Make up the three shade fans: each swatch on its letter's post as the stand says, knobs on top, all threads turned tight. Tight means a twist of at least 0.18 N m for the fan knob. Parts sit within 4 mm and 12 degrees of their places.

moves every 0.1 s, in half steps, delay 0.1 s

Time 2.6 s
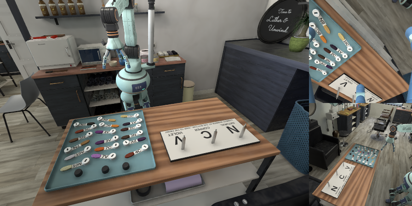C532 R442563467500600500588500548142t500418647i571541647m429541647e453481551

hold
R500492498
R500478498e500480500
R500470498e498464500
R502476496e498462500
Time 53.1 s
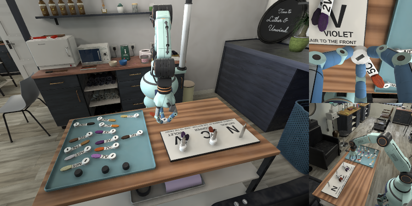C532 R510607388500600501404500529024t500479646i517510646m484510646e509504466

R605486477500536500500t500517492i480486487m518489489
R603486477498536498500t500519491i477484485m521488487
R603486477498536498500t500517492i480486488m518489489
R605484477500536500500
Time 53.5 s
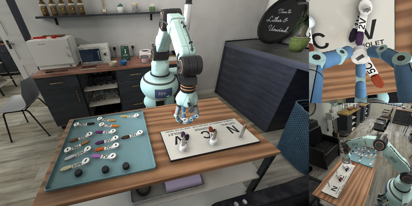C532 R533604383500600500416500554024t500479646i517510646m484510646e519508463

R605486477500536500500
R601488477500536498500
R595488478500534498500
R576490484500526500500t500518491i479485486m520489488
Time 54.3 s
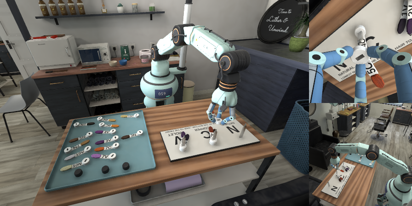C532 R565600376500600501442499582024t500479646i517510647m484510646e536526456

hold
hold
R498516502
R498530502
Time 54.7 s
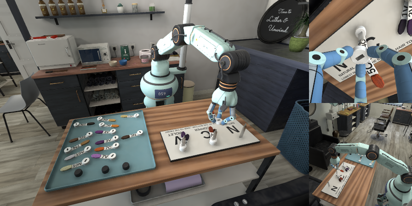C532 R565600375500600500442500582024t500479646i517510647m484510646e536525457

R498536500
R500532500
R500526500
R500520500
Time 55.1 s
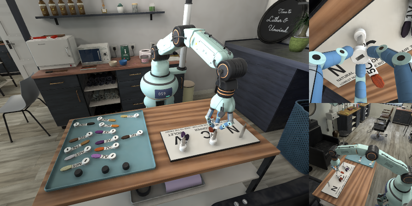C532 R565607376500600500442500582024t500479646i517510647m484510646e537527456

R500518500
R500514500
R500512500
R500512500
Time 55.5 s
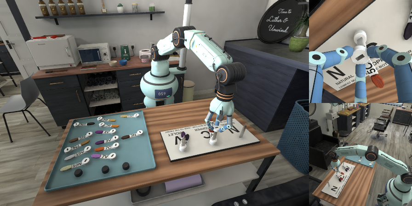C532 R565611375500600500442500582024t500479646i517510647m484510646e537528455

R500516500
R500518500
R500524500
R500530500
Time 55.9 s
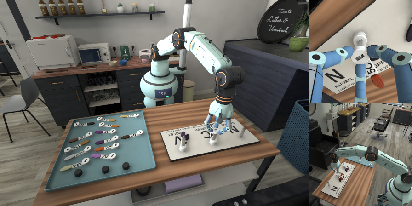C532 R565614375500600500442500582024t500479646i517510647m484510646e537529455

R500532500
R500532500
R500532500
R500532502
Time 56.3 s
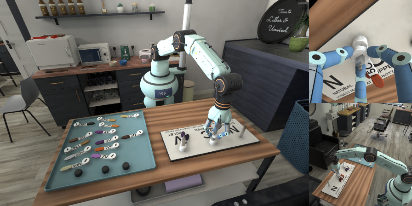C532 R565621375500600500442500582024t500479646i517510647m484510646e537532454

R500524500i481485487
R500512500
hold
hold
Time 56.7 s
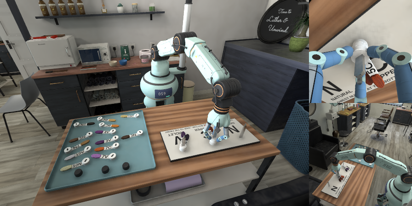C532 R565626376500600500442500582024t500478646i518510646m484510646e538534453

R500500500
hold
Rt500513495i485489492m513491493
Rt500505498i495496498m505497498
R500498500t500499500i501500500m499501500
Rt500497500i503501500m497502500
R500496500t500495500i504502500m496502500
R500480500500498500500t500492499i508505499m492505500
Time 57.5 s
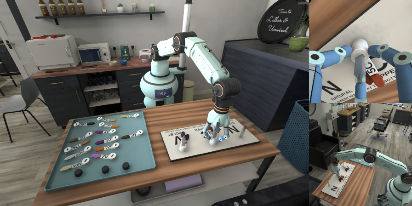C532 R565625376500600500442500582030t500476647i520511647m482511646e538534453

R498460500500496500500t500494500i506504500m493504501
R494436499500488500500t500498500
R484424500500478500500i501501500
R454430499500470500500m499500500
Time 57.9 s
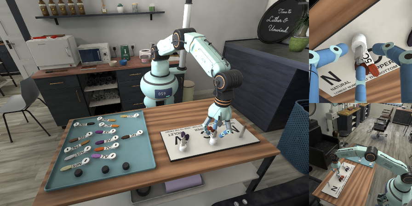C532 R564615375500600500437500577044t500470647i526515647m475515647e537530455

R420450499502466500500
R398470497502464500500
R392488498500464500500
R394500499500464500500
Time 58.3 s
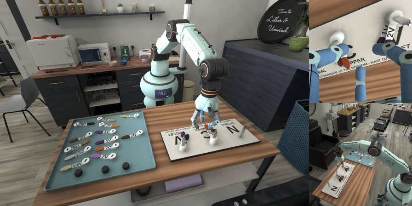C532 R546605375500600500419500559044t500470647i526515647m474515647e529520457

R394502499500464500500
R392500498500464500500
R394502499500464502500
R392506498500464502500
